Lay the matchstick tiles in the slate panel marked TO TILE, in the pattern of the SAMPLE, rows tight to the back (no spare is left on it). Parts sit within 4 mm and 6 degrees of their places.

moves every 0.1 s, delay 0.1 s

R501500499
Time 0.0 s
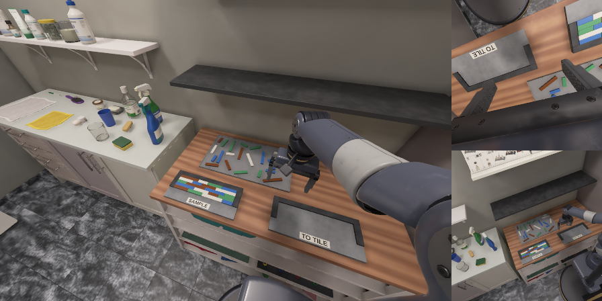C543 R551615334500600500408500540110e549527255

B500504500
B500513501
B500526503
B500539505
B500551506
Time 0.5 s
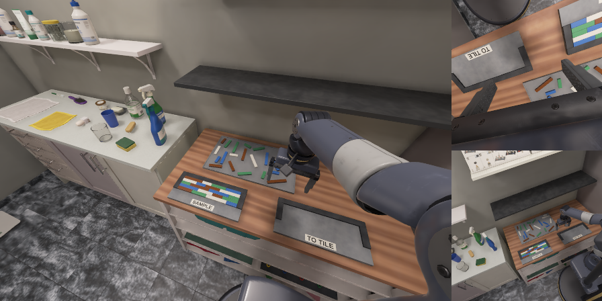C543 R551616334499600500408499540110e550527254

B499557506
R499499500 B499562506
B500562506
B500561506
B500557506
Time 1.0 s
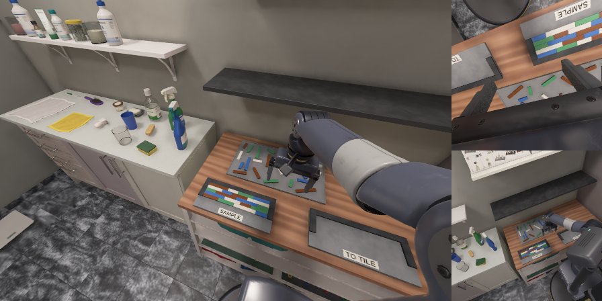C543 R551615334500600500408500540110e552527253

B499549506
B499539505
B500527503
B500514501
hold
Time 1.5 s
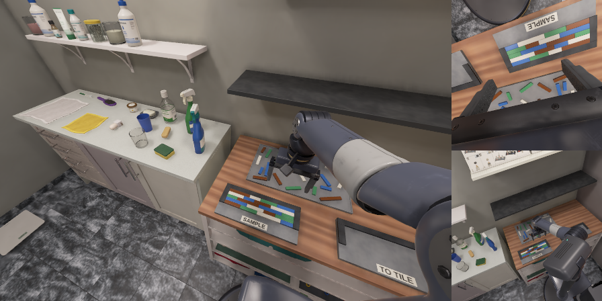C543 R552615334500600500408500540110e551527254

hold
hold
hold
R500500500
hold
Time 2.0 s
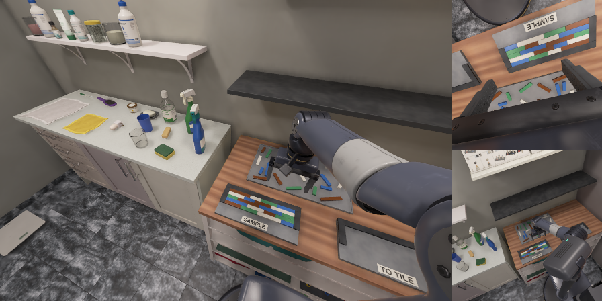C543 R551615334500600500408500540110e549527255

hold
R514511508500497500460
R528524517500494500460
R537531522500492500460
R539531523500491500460
R540531524500491500460
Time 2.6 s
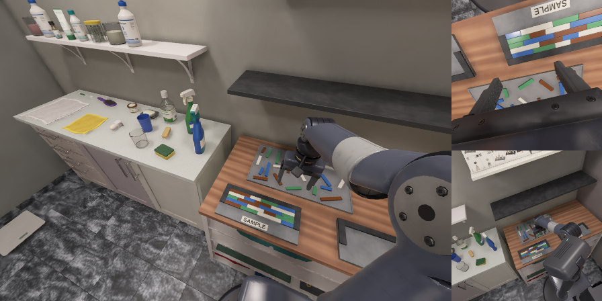C543 R563625341499600500405500531084e552529264

R540530524500492500460
R540529524501491500460
R541530524501491500463
R541529524500491499500
R541528524500491499500
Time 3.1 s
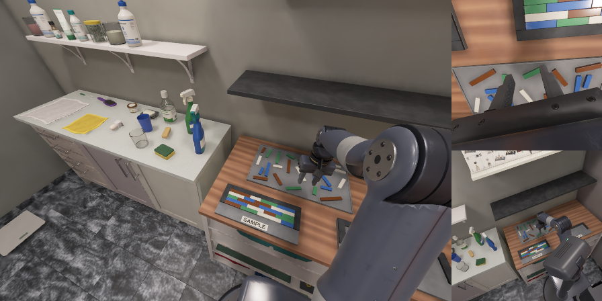C543 R585642355499600500401499515039e562538285

R541527525501491500500
R542526525501491500500
R542525525501491499500
R543525526500490499500
R543524526500490500500
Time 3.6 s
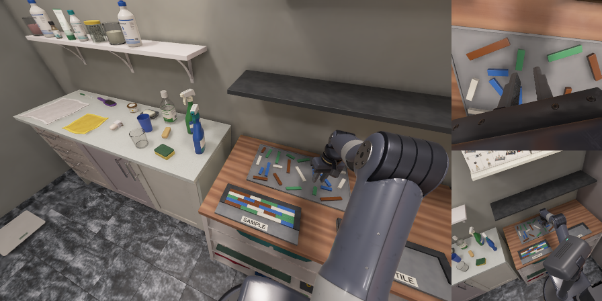C543 R607657369499600500400499498025e575554301

R542522525501491500500
R540520524501492500500
R534517521501492499500
R520510512
hold
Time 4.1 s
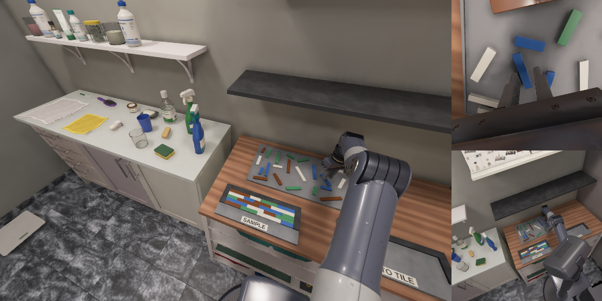C543 R627668382499600500402499482025e588576313

R500498499500500500500
R500499499
hold
R500501499
R500506500501500499500
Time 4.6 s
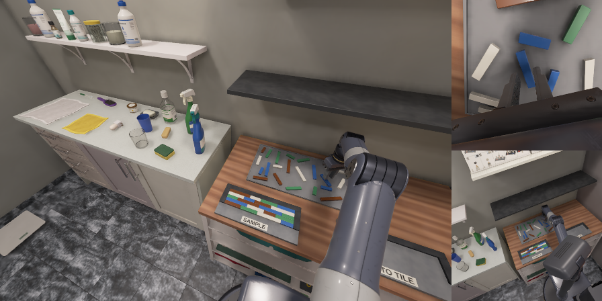C543 R628668382499600500402499481025e590579314

R501513501
R500515501
R500512500
R500507499
hold
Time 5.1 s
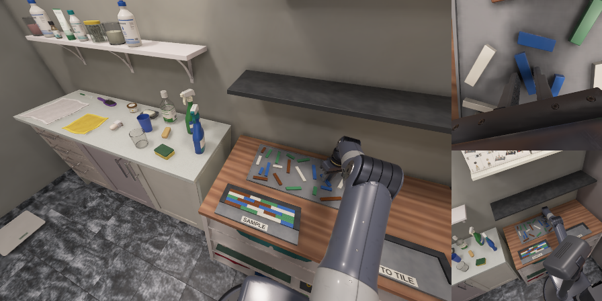C543 R628675383500600500402500481025e590582315

hold
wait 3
R499498498
hold
R500499499
hold
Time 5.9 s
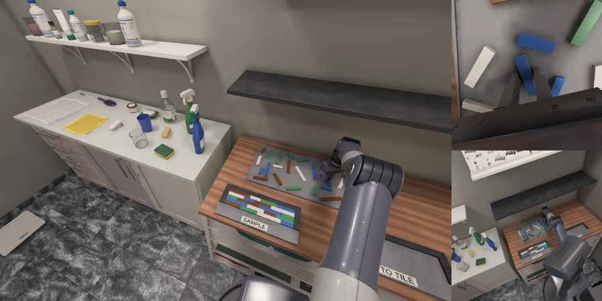C543 R628675382500600500402500481025e590582315

hold
R500499499500500500475
hold
hold
hold
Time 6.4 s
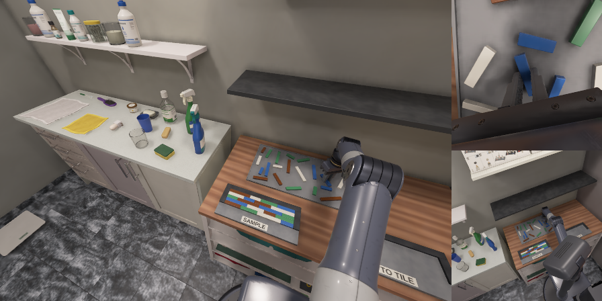C543 R628675382500600500402500481016e590582315

R500498499
R500491499
R501483496500499500500
R509482482500494500500
R519487467500490500500
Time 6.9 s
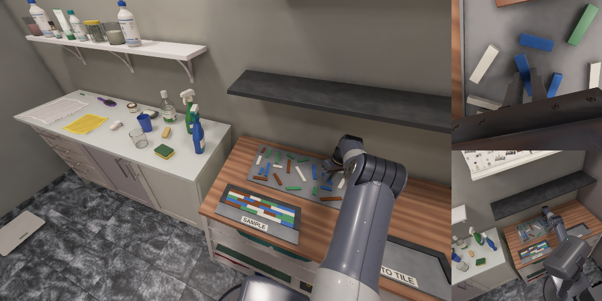C543 R629670381500600500402500480015e590580314

R525489457500487500500
R527491454500485500500
R527492452500485500500
R528493452500485500500
R527494452500485500500
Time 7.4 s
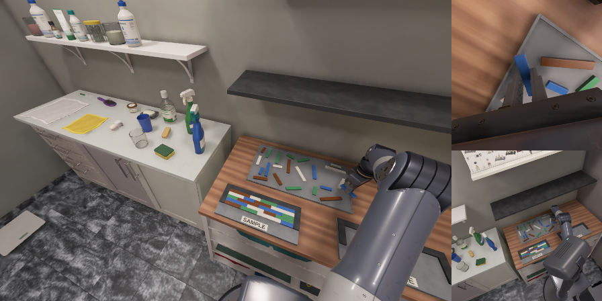C543 R643666358500600501411500455015e595567301

R527496452499484500500
R527497452499484500500
R528498453500485500500
R528500452500485500500
R527501452500485500500
